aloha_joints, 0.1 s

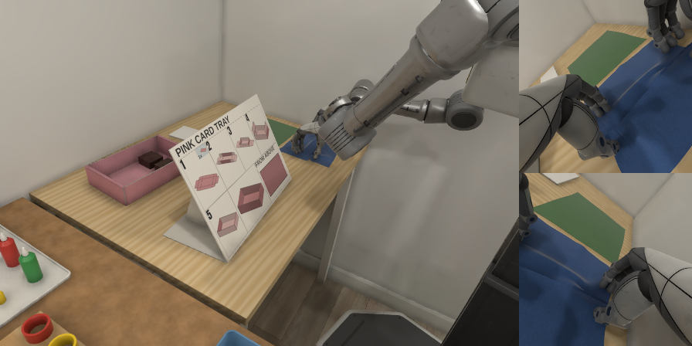R joints 14 20 -20 81 17 -50 12, 644 -283 24, 1 0 -100, 98 19 1, 33, tips 15 26 134, 25 76 135, 6 76 135, -11 76 131. L joints 36 -1 -71 61 -4 -67 86, 589 -111 20, -1 0 -100, -100 -6 1, 49, tips 13 -18 134, 25 -84 135, 6 -83 135, -12 -84 131. Torso joints 940. Base. Camera -43 835 630, 57 -62 -54, -70 -71 7
[0.630, -0.024, -1.237, 1.070, -0.063, -1.174, 1.493, 0.48, 0.013, -0.018, 0.134, 0.025, -0.084, 0.135, 0.006, -0.083, 0.135, -0.012, -0.084, 0.131, 0.250, 0.355, -0.357, 1.411, 0.292, -0.874, 0.206, 0.32, 0.015, 0.026, 0.134, 0.025, 0.076, 0.135, 0.006, 0.076, 0.135, -0.011, 0.076, 0.131, 0.940, 0.000, 0.000, 0.000]

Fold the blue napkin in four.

[0.648, -0.020, -1.277, 1.050, -0.039, -1.157, 1.528, 0.47, 0.013, -0.018, 0.134, 0.025, -0.083, 0.135, 0.006, -0.083, 0.135, -0.012, -0.084, 0.131, 0.250, 0.353, -0.358, 1.397, 0.293, -0.861, 0.202, 0.30, 0.015, 0.029, 0.133, 0.025, 0.074, 0.135, 0.006, 0.076, 0.135, -0.011, 0.072, 0.131, 0.940, 0.000, 0.000, 0.000]
